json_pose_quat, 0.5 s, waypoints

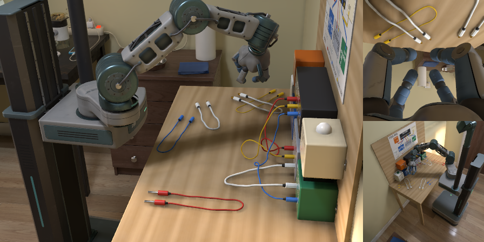R 495 293 936, -24 58 -78, -87 24 44, 39, tips 0 -29 157, 29 0 157, 0 29 158, -28 0 157. Base. Camera 676 -1212 1551, -24 85 -47, 97 25 -5
{"arm": {"position": [0.495, 0.293, 0.936], "rotation": [0.065, -0.525, 0.784, 0.324], "gripper": 0.039, "thumb": [0.000, -0.029, 0.157], "index": [0.029, 0.000, 0.157], "middle": [0.000, 0.029, 0.158], "ring": [-0.028, 0.000, 0.157]}, "base": [0.000, 0.000, 0.000]}

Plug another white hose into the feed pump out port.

{"arm": {"position": [0.455, 0.388, 0.847], "rotation": [-0.001, -0.683, 0.664, 0.305], "gripper": 0.038, "thumb": [0.000, -0.028, 0.157], "middle": [0.000, 0.028, 0.158], "ring": [-0.029, 0.000, 0.157]}}
